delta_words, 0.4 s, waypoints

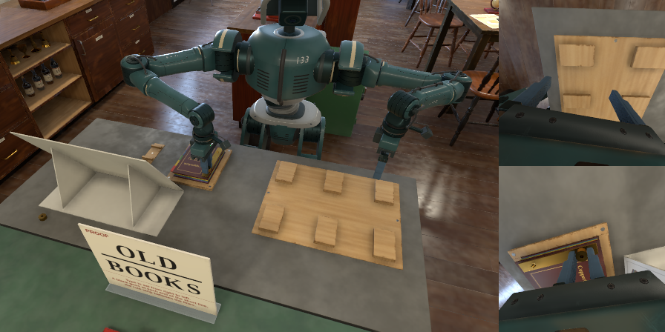R -140 774 849, 0 100 0, -34 0 -94, 21. L 408 680 768, 1 100 1, -47 1 -88, 110. Base. Camera 820, 0 67 74, 100 -1 0

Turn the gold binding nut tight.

R right 1 ccw 50 open 15 L right 0 B500500500
